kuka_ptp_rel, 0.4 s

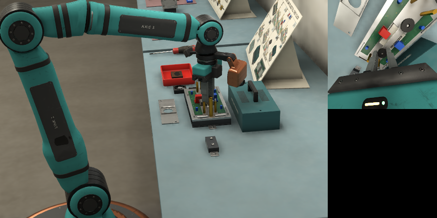R joints 10 -16 119 0 77 50, 481 -73 68, 0 0 -100, 86 51 0, 24. Base. Camera -269 -1447 782, 36 83 -43, 91 -42 -5

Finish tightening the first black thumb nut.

PTP_REL {A1 -0.03, A2 -0.11, A3 0.08, A4 0.16, A5 -0.15, A6 31.68}
GRIP(0.3)
